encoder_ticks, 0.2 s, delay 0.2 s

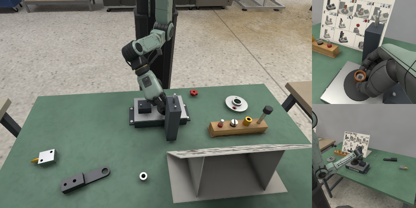R joints 33 -10 115 40 -85 -19, 455 -39 97, -2 48 -87, 100 0 -3, 25, tips 19 35 148, 31 81 150, 8 77 149, -13 52 67. Torso joints 785. Base. Camera 993 -177 677, -67 12 -73, 15 99 2
2423,1935,3352,2504,1082,1830,25,19,35,148,31,81,150,8,77,149,-13,52,67,785,0,0,2048

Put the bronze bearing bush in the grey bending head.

2423,1933,3335,2505,1098,1817,10,22,45,146,30,73,148,8,75,148,-13,52,67,785,0,0,2048
